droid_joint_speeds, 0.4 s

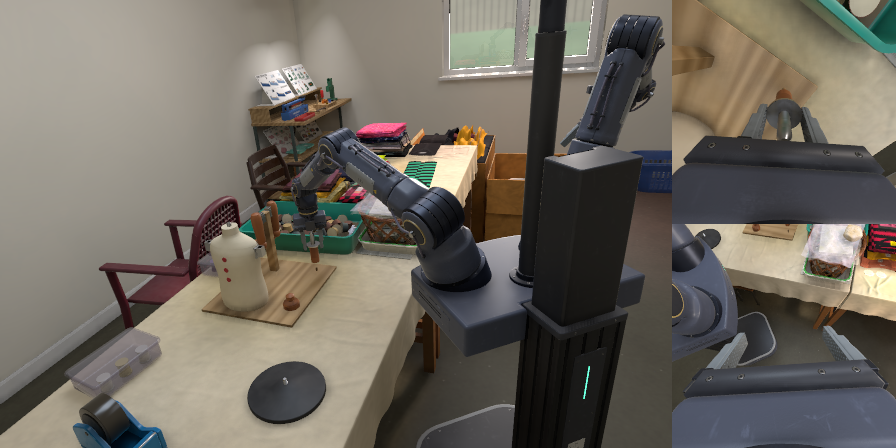R joints 111 -2 53 103 25 90 47, 281 -383 407, 23 65 -73, 94 -33 0, 110. L joints 14 63 -12 54 -9 56 155, 609 382 116, 0 0 -100, -19 -98 0, 47. Torso joints 584. Base. Camera -765 636 816, 88 -22 -41, -29 -95 -11

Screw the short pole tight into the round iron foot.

[0.00, 0.00, 0.00, 0.00, 0.00, 0.00, 0.00, 0.00, 0.00, -0.46, -0.14, 0.69, 0.06, -0.28, 0.20, 0.66, 0.000, 0.000, 0.000, 0.000]
